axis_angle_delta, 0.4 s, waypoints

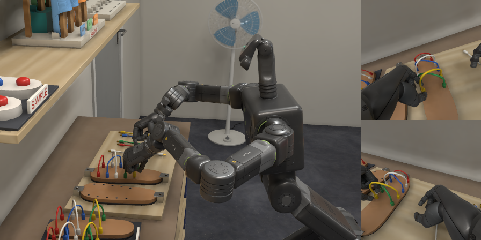R 502 -55 86, 7 46 -88, 99 -15 0, 9, tips 15 29 124, 15 64 125, 6 43 75, -10 40 66, -22 39 59. L 524 110 72, 0 -35 -94, -100 1 -1, 7, tips 15 -31 124, 15 -63 125, 6 -44 74, -10 -40 66, -21 -39 59. Base. Camera 469 1746 911, -6 -93 -37, -100 5 3

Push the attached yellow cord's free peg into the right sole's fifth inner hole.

right position: 0.0 0.0 0.0; index: 0.0 0.0 0.0; middle: 0.0 0.0 0.0; ring: 0.0 0.0 0.0; little: 0.0 0.0 -0.1
left position: 0.0 0.0 0.4; rotation: 0.76 0.65 0.01 0.4; gripper: 0.6; thumb: 0.0 0.0 0.0; index: 0.0 0.1 0.0; middle: 0.0 0.0 0.0; ring: 0.0 0.0 0.0; little: 0.0 0.0 0.0
base: 0.0 0.0 0.0
